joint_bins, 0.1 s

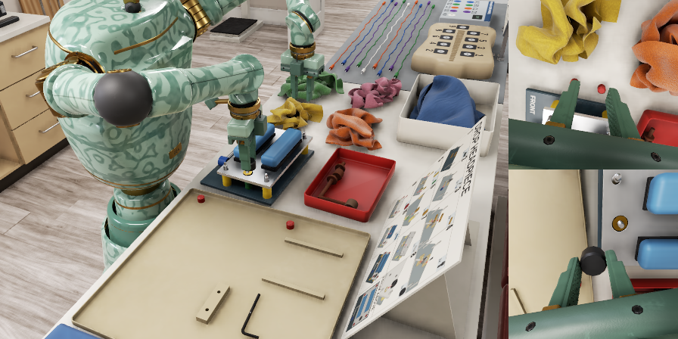R joints 121 29 -108 115 -105 90 -134, 441 -96 129, 1 -1 -100, -16 99 -1, 31. L joints 135 54 -126 122 -104 88 -60, 434 258 129, -1 1 -100, 100 -6 -1, 34. Torso joints 242. Base. Camera 881 -894 737, -39 72 -57, 90 44 -6

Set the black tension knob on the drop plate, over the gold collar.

126 121 128 126 128 125 116 0 128 127 128 128 128 128 128 78 128 128 128 128
